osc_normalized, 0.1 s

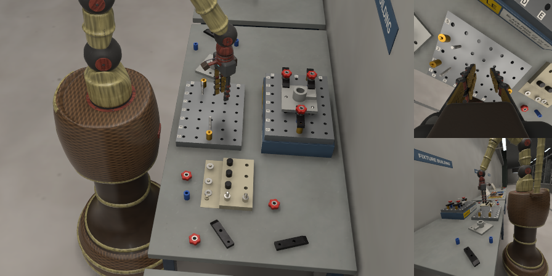R 446 117 141, -1 2 -100, 54 -84 -2, 37. Base. Camera 494 -1280 1427, -5 67 -74, 100 8 0

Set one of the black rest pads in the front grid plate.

[0.050, -0.166, -0.020, -0.009, -0.006, 0.024, 0.43, 0.000, 0.000, 0.000]
